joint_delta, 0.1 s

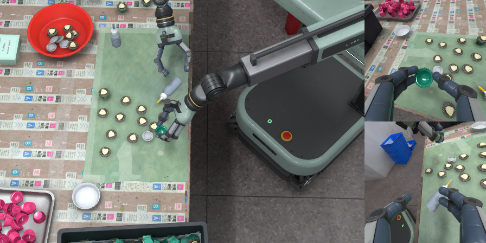R joints 30 78 85 50 -84 7, 566 -255 103, 36 67 -65, 75 -62 -23, 54, tips 0 -36 146, 12 35 147, -12 35 147. L joints -22 83 181 3 -41 73, 754 -121 110, 61 -28 -74, -55 -82 -15, 29, tips 0 22 145, 12 -22 146, -12 -25 147. Torso joints 596. Camera 1260 504 1755, -31 -32 -89, -72 69 0

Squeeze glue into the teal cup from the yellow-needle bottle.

R456533497396532642500t500500500i500500500m500499500 L500500500500500500486t500498500i500499500m500505499
